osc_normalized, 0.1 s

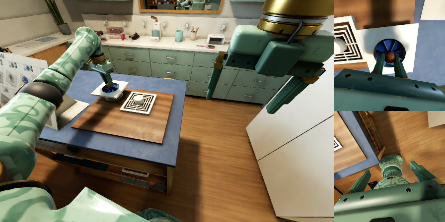R 411 -53 1108, 0 0 -100, 0 -100 0, 110. L 575 514 920, 1 -1 -100, 18 98 -1, 26. Base. Camera 189 28 1262, 64 24 -73, 35 -94 0

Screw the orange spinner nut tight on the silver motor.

[0.000, 0.000, 0.000, 0.000, 0.000, 0.000, -1.00, 0.000, 0.000, 0.000, 0.000, 0.000, 0.000, 0.22, 0.000, 0.000, 0.000]
